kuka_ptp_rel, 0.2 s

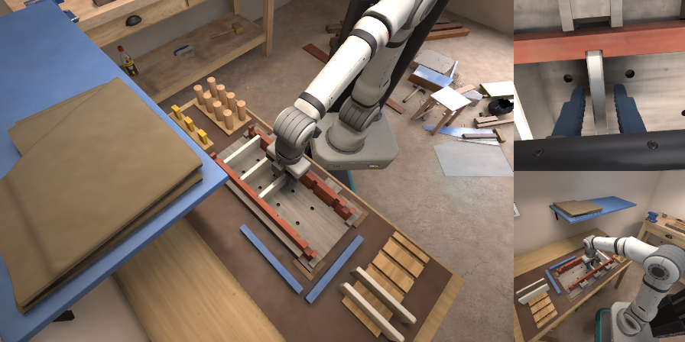R joints 46 4 112 0 64 1, 350 -302 73, 0 -1 -100, 73 68 -1, 30. Torso joints 300. Base. Camera 671 -382 683, -49 0 -87, 2 100 -1

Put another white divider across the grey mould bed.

PTP_REL {A1 0.00, A2 -0.39, A3 -0.71, A4 0.01, A5 1.08, A6 -0.01}
